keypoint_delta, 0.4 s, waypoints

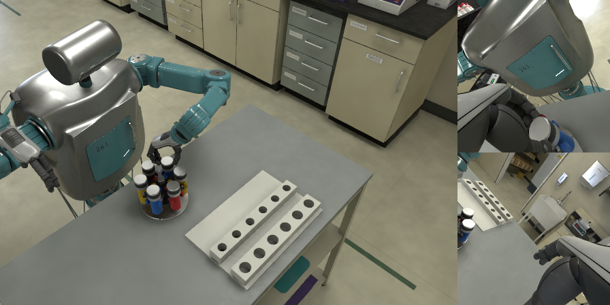R -463 694 625, 0 100 0, 82 0 -57, 96, tips 15 -12 123, 21 106 124, 4 106 125. L -194 875 850, -1 100 0, 98 1 -17, 36, tips 16 -21 124, 21 -74 126, 4 -71 125. Base. Camera 1016, 0 70 71, 100 -1 0

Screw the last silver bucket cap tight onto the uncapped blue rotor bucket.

R500500500t500500500i500500500 L500500500504500499495500501t500501500i500499500m500497500 B500500500
